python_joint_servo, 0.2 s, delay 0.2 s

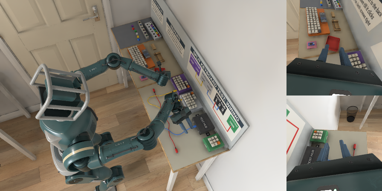R joints 98 9 -114 58 66 -100 -61, 628 -215 144, 23 -73 -65, -95 -30 0, 34. L joints 99 8 -118 55 67 -95 -66, 648 220 143, 28 71 -64, 93 -38 -1, 34. Torso joints 388. Base. Camera 220 -657 1406, 17 50 -85, 93 -37 -3
right.servo_j([1.718, 0.149, -1.991, 1.004, 1.159, -1.751, -1.066])
right.gripper.move(0.034)
left.servo_j([1.730, 0.132, -2.051, 0.955, 1.170, -1.656, -1.151])
left.gripper.move(0.034)
torso.move(0.388)
base.move(0.000, 0.000, 0.000)

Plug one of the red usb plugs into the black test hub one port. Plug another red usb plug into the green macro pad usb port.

right.servo_j([1.714, 0.144, -1.992, 0.991, 1.158, -1.746, -1.073])
left.servo_j([1.725, 0.125, -2.052, 0.941, 1.170, -1.651, -1.158])
base.move(-0.082, 0.005, -0.061)
